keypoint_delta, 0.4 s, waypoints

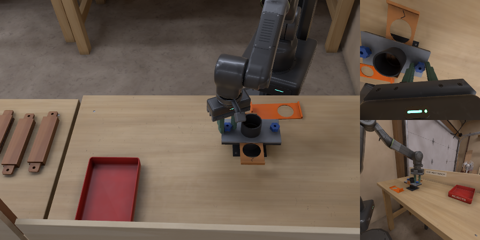R 86 889 691, 1 100 0, -95 1 -32, 29. Base. Camera 972, -5 78 63, 100 6 0

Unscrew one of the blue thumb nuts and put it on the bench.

R501500500469500493527499504 B500500500
